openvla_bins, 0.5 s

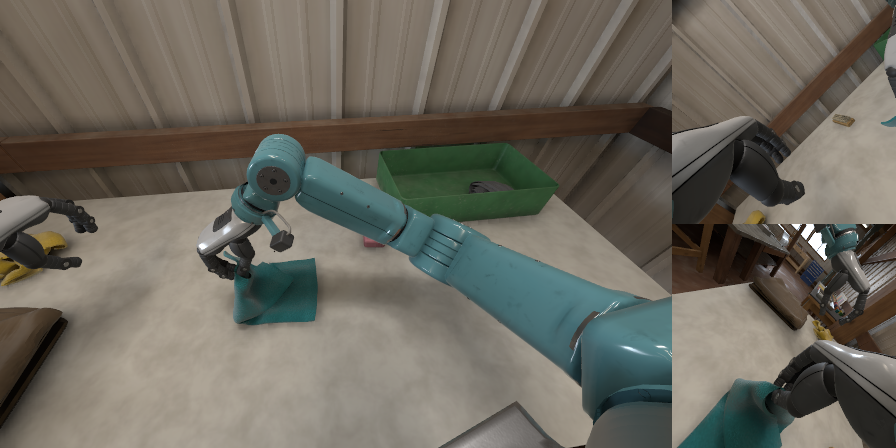R -174 83 459, 2 70 71, -100 8 -5, 1, tips 15 42 122, 21 58 125, 4 58 124. L -398 30 401, -2 39 92, 3 92 -39, 39, tips 15 -20 124, 21 -74 125, 4 -74 125. Base. Head -22 45. Camera 498, 0 -71 -71

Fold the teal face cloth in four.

154 138 141 127 119 137 0 128 128 128 128 128 128 128 128 128 128 128 128 128 128 128 104 128 128 128 128 128 128 128 128 128 128 128 128 128 128
